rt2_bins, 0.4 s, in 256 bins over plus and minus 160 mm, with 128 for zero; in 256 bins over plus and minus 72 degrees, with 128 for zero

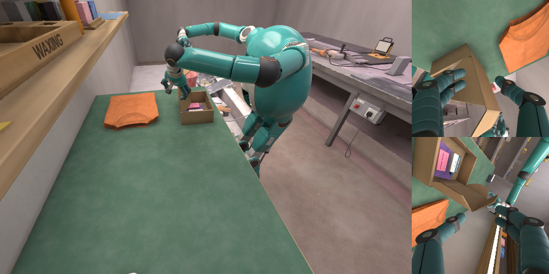R 470 -193 283, 13 94 -30, -48 33 81, 52, tips 0 -35 146, 12 34 147, -12 34 147. L 561 174 215, 0 -57 -82, 84 -45 31, 52, tips 0 35 145, 12 -34 147, -12 -34 146. Base. Camera 620 976 585, -19 -76 -62, -97 23 1

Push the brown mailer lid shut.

0 150 127 116 100 90 169 149 128 128 128 128 128 128 128 128 128 128 128 128 128 128 128 150 128 128 128 128 128 128 128 128 128 128 128 128
